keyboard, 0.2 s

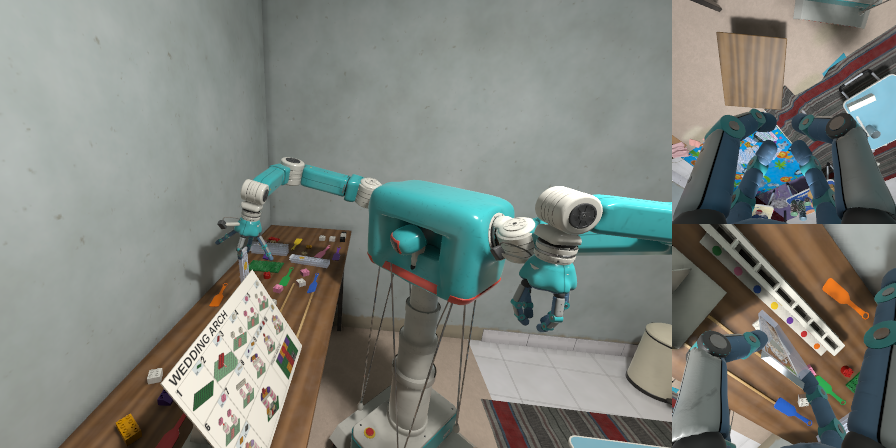R -292 443 942, -23 97 2, 12 1 99, 42, tips 0 -28 123, 92 0 112, 0 27 123, -92 0 112. L 385 350 490, 0 100 0, -2 0 100, 23, tips 0 18 123, 18 0 123, 0 -18 123, -18 0 123. Base. Camera 710, 1 33 94, 100 -3 0

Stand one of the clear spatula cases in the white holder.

R> x15 index 0 0 1 ring 1 0 1 L> x1
